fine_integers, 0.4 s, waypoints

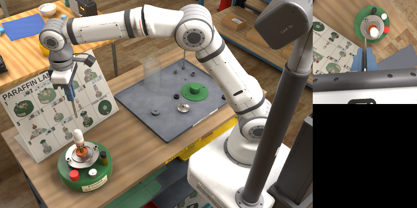R 457 445 364, -1 -1 -100, -75 66 0, 7. Base. Camera -320 721 1074, 56 -45 -69, -63 -78 0
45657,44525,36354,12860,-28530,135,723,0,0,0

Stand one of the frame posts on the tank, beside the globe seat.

43428,51547,31263,12870,-28539,62,0,10,4,-1
